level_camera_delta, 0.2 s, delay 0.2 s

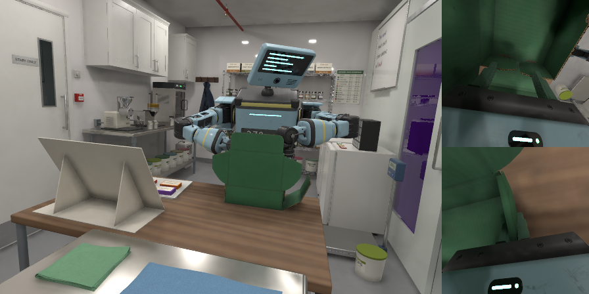R 51 394 1124, -12 88 -45, -97 1 26, 9. L 273 333 1074, 0 100 -1, 26 1 96, 75. Base. Camera 1280, 1 17 99, 100 -4 0

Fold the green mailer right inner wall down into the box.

R495469498506501499519 L501512500501500499501 B500500500
